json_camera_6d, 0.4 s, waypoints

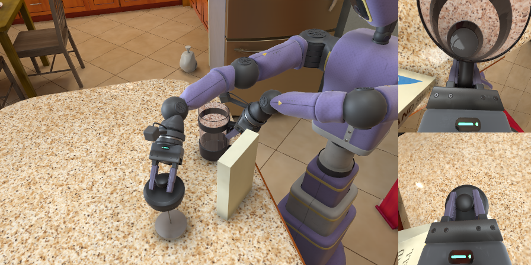R -84 119 678, -15 96 -22, -98 -11 17, 30. L 98 -1 916, -50 44 74, 43 -62 65, 19. Camera 736, -3 -73 -68
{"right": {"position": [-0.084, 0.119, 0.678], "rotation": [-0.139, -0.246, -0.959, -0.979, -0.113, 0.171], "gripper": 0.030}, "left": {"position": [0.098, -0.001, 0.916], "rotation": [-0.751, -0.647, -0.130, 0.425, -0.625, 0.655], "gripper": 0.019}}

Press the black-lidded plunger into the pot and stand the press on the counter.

{"right": {"position": [-0.085, 0.045, 0.659], "rotation": [-0.236, -0.235, -0.943, -0.960, -0.093, 0.264], "gripper": 0.000}, "left": {"position": [0.102, -0.021, 0.894], "rotation": [-0.782, -0.615, -0.102, 0.410, -0.630, 0.659], "gripper": 0.000}}
